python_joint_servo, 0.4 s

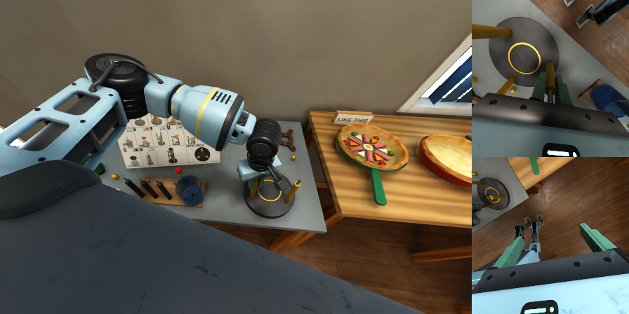R joints 19 123 35 108 -47 104 -145, 335 -369 1268, 0 0 -100, 0 -100 0, 110. L joints 115 21 -108 108 88 -73 -56, 418 54 895, 0 0 -100, -61 80 0, 18. Torso joints 448. Base. Head 20 52. Camera 160 26 1355, 58 21 -78, 34 -94 0
right.servo_j([0.332, 2.153, 0.610, 1.889, -0.822, 1.819, -2.525])
right.gripper.move(0.110)
left.servo_j([2.001, 0.368, -1.880, 1.880, 1.533, -1.282, -0.981])
left.gripper.move(0.018)
torso.move(0.448)
base.move(0.000, 0.000, 0.000)
head.move(0.352, 0.901)

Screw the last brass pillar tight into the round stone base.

right.servo_j([0.331, 2.152, 0.609, 1.889, -0.824, 1.819, -2.526])
left.servo_j([2.018, 0.358, -1.901, 1.875, 1.543, -1.265, -1.924])
left.gripper.move(0.014)
